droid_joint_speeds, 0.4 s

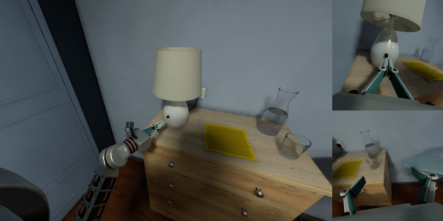R joints -30 54 63 141 -132 82 -11, 450 -505 198, 89 7 -45, 11 -99 6, 144. L joints -3 5 3 131 -157 47 -34, 594 231 84, 94 -33 0, -33 -94 0, 0. Torso joints 305. Camera 128 32 466, 80 30 -51, 35 -94 0

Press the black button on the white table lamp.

[0.00, 0.00, 0.00, 0.00, 0.00, 0.00, 0.00, 0.00, 0.08, -0.01, -0.01, -0.04, -0.04, 0.04, 0.01, 1.00, 0.000]
